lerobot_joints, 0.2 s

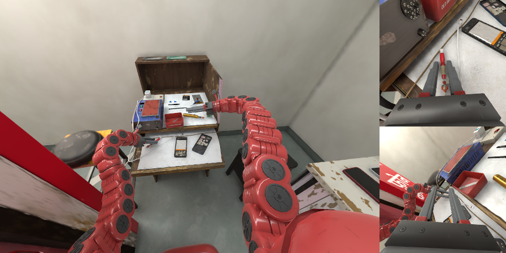R joints 14 34 4 -6 73 -32 127, 761 -72 211, 21 95 -25, 58 -32 -75, 31. L joints 39 15 -19 19 17 -35 120, 726 157 16, 46 -57 -68, -78 -63 0, 21. Torso joints 514. Camera 168 -9 635, 73 -8 -68, -11 -99 0
{"right_j1.pos": 14.1, "right_j2.pos": 34.5, "right_j3.pos": 3.5, "right_j4.pos": -6.3, "right_j5.pos": 72.7, "right_j6.pos": -31.6, "right_j7.pos": 126.8, "right_grip.pos": 38, "left_j1.pos": 39.5, "left_j2.pos": 14.6, "left_j3.pos": -18.5, "left_j4.pos": 18.9, "left_j5.pos": 17.4, "left_j6.pos": -34.8, "left_j7.pos": 120.0, "left_grip.pos": 26, "t1.pos": 514.0}

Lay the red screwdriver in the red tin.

{"right_j1.pos": 14.1, "right_j2.pos": 34.5, "right_j3.pos": 3.5, "right_j4.pos": -6.3, "right_j5.pos": 72.7, "right_j6.pos": -31.6, "right_j7.pos": 126.8, "right_grip.pos": 38, "left_j1.pos": 39.4, "left_j2.pos": 14.6, "left_j3.pos": -18.5, "left_j4.pos": 19.0, "left_j5.pos": 17.4, "left_j6.pos": -34.9, "left_j7.pos": 119.9, "left_grip.pos": 24, "t1.pos": 514.0}
